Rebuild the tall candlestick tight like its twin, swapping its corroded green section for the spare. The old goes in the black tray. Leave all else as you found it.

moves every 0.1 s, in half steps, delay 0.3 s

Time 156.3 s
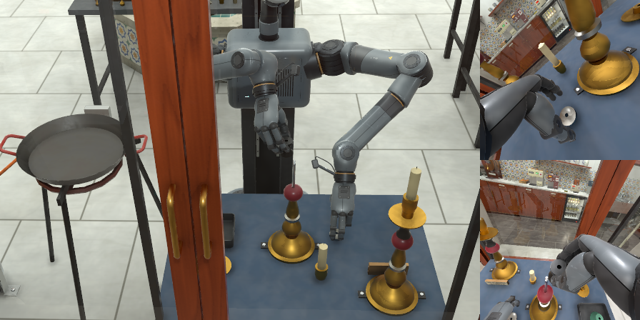C538 R525734563541590484464499407017t516528623i525562625m506560624r486543557e439720635 L564815572500600500511500599076t517500624i528407625m506407625r487460567e629729652

R500518500
R500516500
R500516500
R499510502
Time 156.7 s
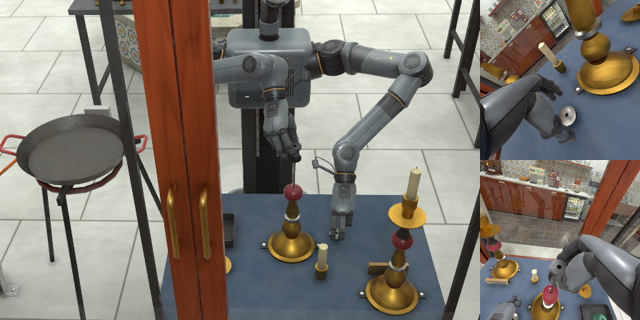C538 R529737562539591484464499407017t516528623i525562625m506560624r486543557e443720633 L564815572500600500511500599076t517500624i528407625m506407625r487460567e629729652

R499504502
hold
hold
R500516500 L500518500t500499500i500502500m500503500
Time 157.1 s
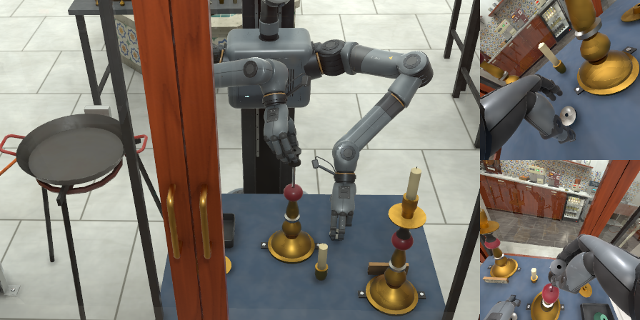C538 R529741562538591484464499407017t516528623i525562625m506560624r486543557e443721633 L564815572500600500511500599076t517500624i528407625m506407625r487460567e629729652

R500538500 L500534500t500493500i499507500m500508500
R499564498e491532495 L501538498t500489500i499511500m500512500
R499574498e489540495 L501532498t500490500i499511500m500512500
R500570500t502513497i499492498m500495498 L500520500t500490500i499511500m500512500
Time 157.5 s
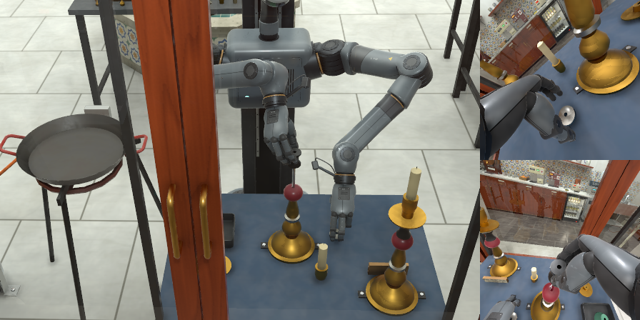C538 R529743562538591484464499407017t516528623i525562625m506560624r486543557e442722633 L564818572500600500511500599074t517499624i528408625m506409625r487460567e629730651

R500558500t502515496i499491497m500494498 Lt500491500i499511500m500512500
R500542500t502513497i499492498m500495498 Lt500491500i499505500m500505500
R498528499t502510498m500496499 Lt500490500i499506500m500504500
R501512498i499493498 Lt501498499i500503499m500502499
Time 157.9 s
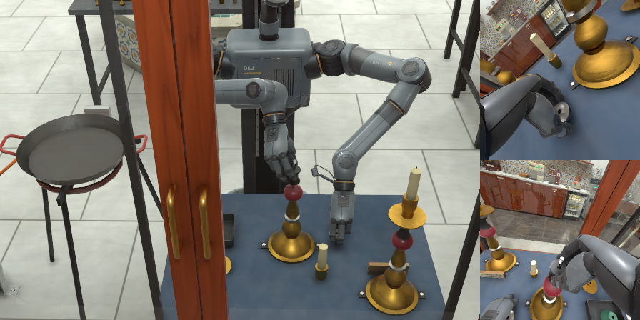C538 R529758562539591484464499407017t516528623i525562625m506560624r486543557e440729632 L564823572500600500511500599048t516488624i526422625m506424625r487460567e629734650

Rt502511497m500496498 Lt501494499i500505499m500506498r500500498
Rt502513497i499491498m500495498 Lt501488497i500507498m500509497r500500497
Rt502515496i499491497 Lt501486498r500500497
Rt502516496m500494497 Lt501484497i499507499m500510498r500500497
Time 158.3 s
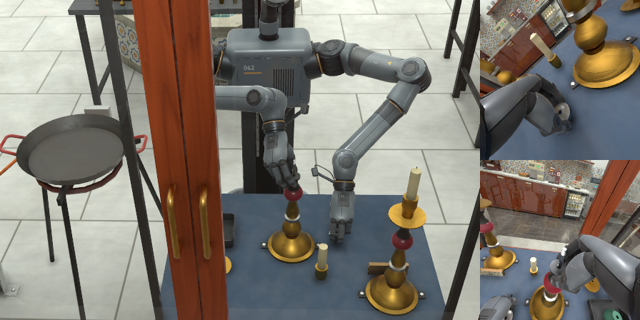C538 R529762562539591484464499407017t517527623i525562625m506560624r486543557e439732632 L564823572500600500511500599038t517483624i526429625m506428625r487460567e629734650

Lt501487498i500506499m500509498r500500497
Lt500488498i500505499m500508498r500500497
Lt500489498i500504499m500507498r500500497
hold
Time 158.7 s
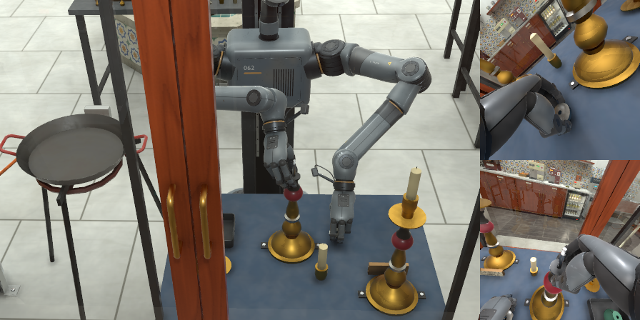C538 R529762562539591484464499407017t517528623i525562625m506560624r486543557e439732632 L564823572500600500511500599036t517483623i526431624m506430625r487460563e629734650

Lr500499497
hold
hold
Lr500499499
hold
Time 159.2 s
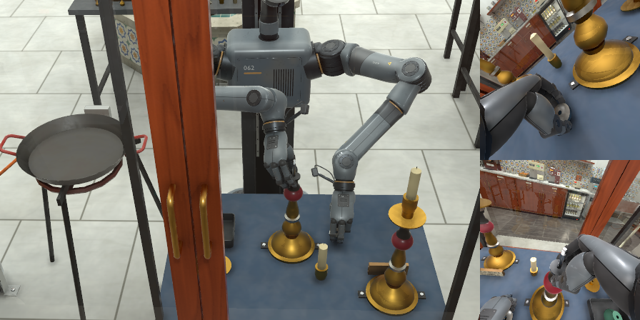C538 R529762562539591484464499407017t517528623i525562625m506560624r486543557e439732632 L564823572500600500511500599036t517483623i526431624m506430625r487459559e629734650

L501502498
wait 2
Rt501512497i499493498m500496498 Lt500488499r500499500
R500502500t500504499i500498499m500498499
R500500500t500499500i500501500m500501500
R501498498t500499500i500501500m500501500 L502500501t500486498i500505499m500508497
R501496498t500498500i500501500m500502500 L502488501t500484497m500509497
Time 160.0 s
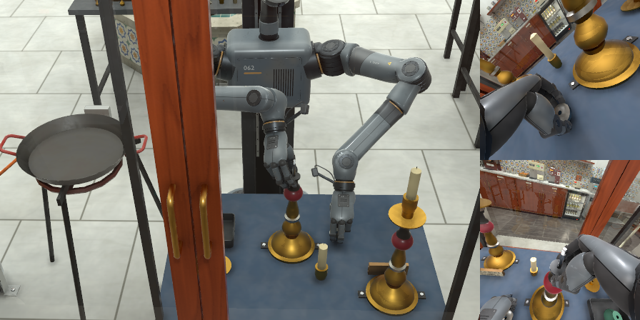C538 R529762562539591484464499407017t517528623i525562625m506560624r486543557e439732632 L564823572500600500511500599036t517484623i526431624m506430625r486457557e629734650

R500496500t500498500i500502500m500503500 L500472500t500486498m500508498
R499494502t501495500i501507500m500508500r500499502 L498454499t500489499i500503500m500507498
R499494502t501489500i501513500m500513501r500499505 L496442499
R500494500t500485500i502516500m500517501r500498506 L494432498500496500500t501487498i500505499m500508497
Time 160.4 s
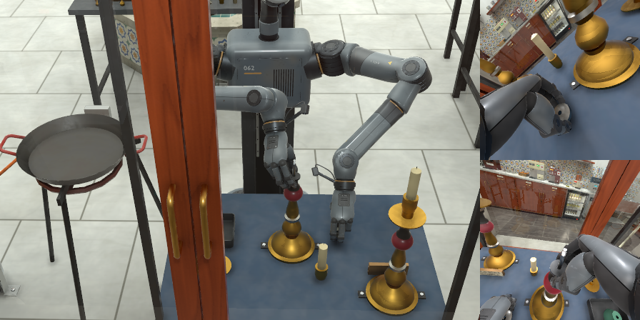C538 R530762562539591484464499407021t516525623i525564625m506562624r486543557e439731632 L564822572500600500511500599036t516483623i525431624m506430625r486457557e629733650

R498494501t500487500i501514500m500516500r500498506 L492426498500494500500t501485498m500509497
R481488507t500493500i501509500m500510500r500499505 L490424499500494500500t501483497i500506499m500510497e495462509
R464478515t500498500 L488420499500492500500e492460506
R448468522r500500502 L484420497500488500500
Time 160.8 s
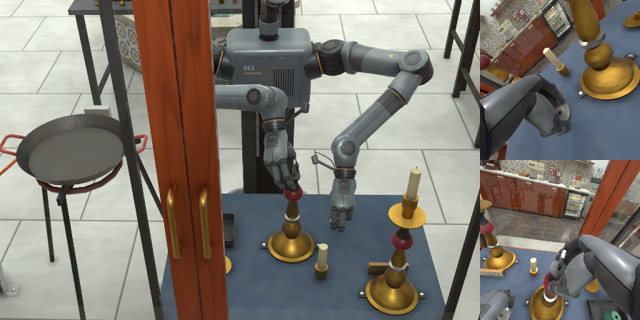C538 R529761562539591484464499407050t517512624i526579625m506578625r487541562e440731632 L564809571500600500509500600036t516483624i525431625m506430625r486457557e630728653

R437466523 L480420496502488499500t501485498
R433486514501500502500 L480424496502486499500
R433512501504500507500 L481422494500486500500
R440544485505500512500 L481424494500486500500
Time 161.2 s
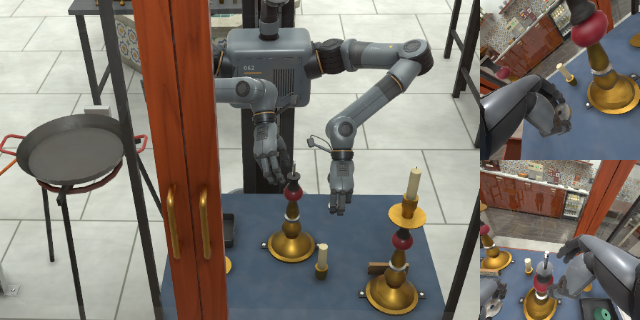C538 R521756565539591484464499407060t517508624i527585625m506585625r487540566e433729635 L561792571500600500501500600036t516483624i525431625m506430625r486457557e629720654

R446570470506500514500 L481422494500486500500t501486498i500504499m500509497e477466493
R450584465508502517500 L481422493500486500500t501487498e474464495
R450584465506502516500 L481424494500486500500m500508497
R452582465506500514500 L481424494501486498500
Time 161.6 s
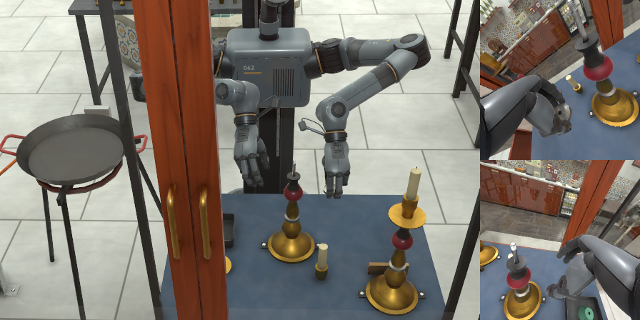C538 R507761564533593486464499407060t517508624i527585625m506585625r487540567e424730640 L556775570500600500491500600036t516483624i525432625m506430625r486457557e626715653

R450582465506500514500 L481422494501486498500t501486498
R452584465506500516500 L479422494500486500500
R452586465506500516500 L476426495500486500500
R452582465506500516500 L473434492500488500500e462470489
